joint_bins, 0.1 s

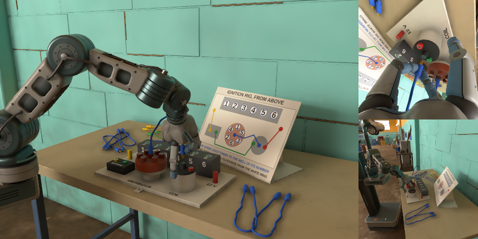R joints 82 -39 36 86 -50 40 -124, 547 -309 139, 44 39 -81, -53 84 11, 9, tips 0 -14 156, 98 0 156, 0 14 157, -98 0 156. Torso joints 571. Base. Camera -135 -1112 529, 62 74 -27, 76 -65 -2

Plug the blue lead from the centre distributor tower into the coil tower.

128 128 128 128 128 128 128 0 128 128 128 128 128 128 128 128 128 128 128 128 128 128 128 128
